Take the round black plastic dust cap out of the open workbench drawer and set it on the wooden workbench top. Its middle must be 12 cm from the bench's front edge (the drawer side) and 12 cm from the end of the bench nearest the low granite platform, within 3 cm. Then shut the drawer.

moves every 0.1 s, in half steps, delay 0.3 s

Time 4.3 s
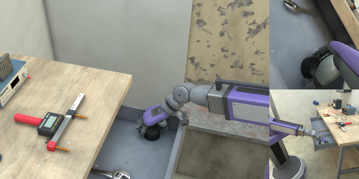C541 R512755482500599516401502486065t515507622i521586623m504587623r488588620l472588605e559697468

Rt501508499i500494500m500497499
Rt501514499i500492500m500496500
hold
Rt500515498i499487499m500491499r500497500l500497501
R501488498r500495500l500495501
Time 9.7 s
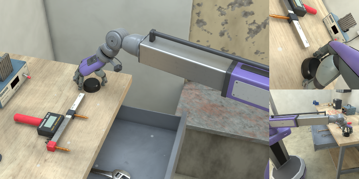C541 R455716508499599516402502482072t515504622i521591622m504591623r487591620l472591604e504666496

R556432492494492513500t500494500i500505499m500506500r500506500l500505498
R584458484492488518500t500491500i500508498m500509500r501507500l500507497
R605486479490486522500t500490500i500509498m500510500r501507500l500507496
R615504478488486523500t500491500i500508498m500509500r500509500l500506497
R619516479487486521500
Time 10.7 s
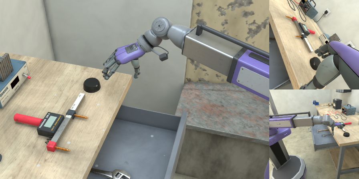C541 R486702501474596503408476468093t515490622i521603619m504605623r487605620l472601599e544661496

R613538479485484518500
R611538477485482518500
R612540475483482518500
R612542475483482518500
R609546472483482518500
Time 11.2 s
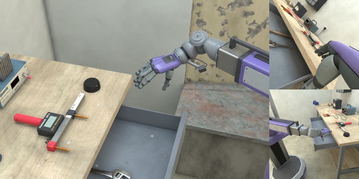C541 R514710495457589487420456460093t515490622i521603619m504605623r487605620l472601599e573675497

R606550468482482517500
R601556465481482519500
R598560461481482519500
R586570459481482519500
R574580458480482516500
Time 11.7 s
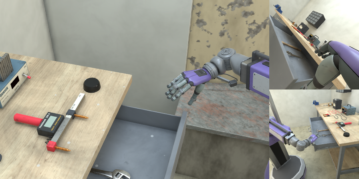C541 R540720488446578469435438457093t515490622i521603619m504605623r487605620l472601598e596692497

R547596461480482516500
R524606468480482514500
R497612478483482511500
R484604484487484508500
R480582489489488507500
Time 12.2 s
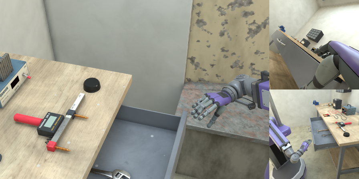C541 R559737477439561449453421461093t515490622i521603619m504605623r487605620l472601598e609717496

R484554492492492504500
R491528497
R498510499500498500500
hold
hold
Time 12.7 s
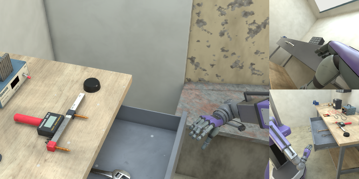C541 R557759472441549436464413466093t515490622i521603619m504605623r487605620l472601598e602743499

hold
hold
hold
R499500502
hold
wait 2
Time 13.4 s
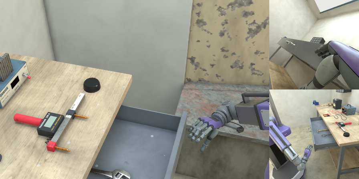C541 R556761472442549436465413466093t515490622i521603619m504605623r487605620l472601598e601745499

R486500504500502500500
R470500507499504502500
R456500512501506503500
R444498515501510503500
R424500518502514501500
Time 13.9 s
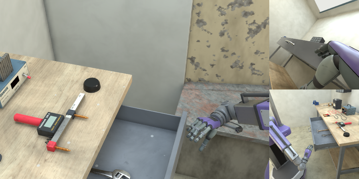C541 R554761473441549436464413466093t515490622i521603619m504605623r487605620l472601598e601745500

R413500521502516501500l494502499
R406500523504518501500r497502499
R401500525504520501500l493503499
R399500525504522501500r496502499l492503499
R398500526501522503500
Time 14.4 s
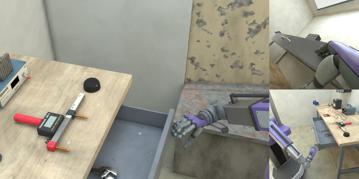C541 R538761477434548443464413468093t515490622i521603619m504605623r490604620l476600599e591746501

R401498525501522503500r495502500l493502499
R401498525501522503500
R402500526504522501500
R402500526504520501500r494502499l497500500
R407500525502520501500r494504498l500499500
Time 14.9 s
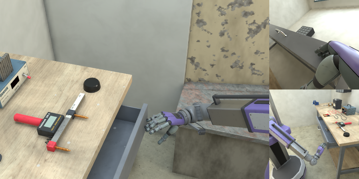C541 R513761483424548456461412471093t515490622i521603619m504605623r489605620l470603598e574747501

R414498523499518502500r493505498l503499501
R430498520501514503500r493504498l504499501
R444498517502510501500r493504498l503499501
R458498513r494501499
R465498511r495500500l501500500
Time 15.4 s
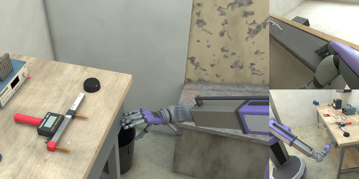C541 R490762489417547469459412475093t515490622i521603619m504605623r489606619l469602598e558748501

R469498511r495499500
R473498510498502499500
Rr501498501
R491498501r500498501
hold
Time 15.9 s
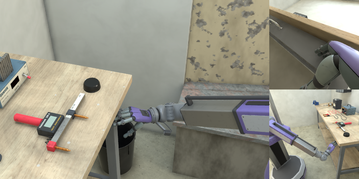C541 R480762492417547472459412475093t515490622i521603619m504605623r483608618l471601598e548749502

Rr498500500
hold
R508502494r497501500
R532502488
R564500480
R594496473r501500500
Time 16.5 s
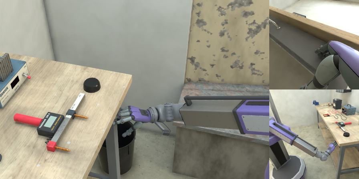C541 R479761493415546472460411476093t515490622i521603619m504605623r489605619l472602598e547749503

R598496472
R580496477
R551500486
R523498493
R507498498
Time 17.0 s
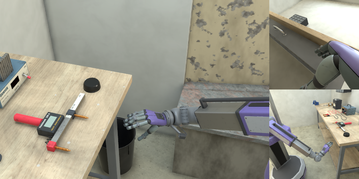C541 R497762487416547473459412476093t515490622i521603619m504605623r487606619l472602598e562748497

hold
hold
hold
hold
hold
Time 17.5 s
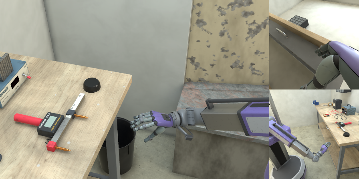C541 R501762486416547472458412476093t515490622i521603619m504605623r487606619l472602598e567747495

hold
hold
hold
hold
hold
